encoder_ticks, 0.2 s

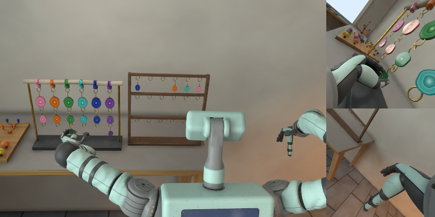R joints 80 148 -38 132 144 -68 42, 387 -357 1024, 0 0 -100, 100 0 0, 81, tips 13 -10 103, 18 89 104, 3 90 105. L joints 105 83 -121 83 11 -69 -113, 716 557 881, 100 -1 -1, -1 -100 0, 16, tips 13 -25 104, 18 -53 105, 3 -54 105. Torso joints 94. Base. Camera -585 250 1707, 88 -10 -47, -8 -100 6
2963,3727,1621,3551,3684,1272,2531,81,13,-10,103,18,89,104,3,90,105,3241,2996,677,2997,2169,1267,757,16,13,-25,104,18,-53,105,3,-54,105,94,0,0,2048

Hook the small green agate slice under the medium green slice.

2963,3728,1621,3551,3684,1272,2530,81,13,-10,103,18,89,104,3,90,105,3233,2984,679,2985,2170,1268,764,2,14,-39,100,18,-44,103,3,-50,103,94,0,0,2048
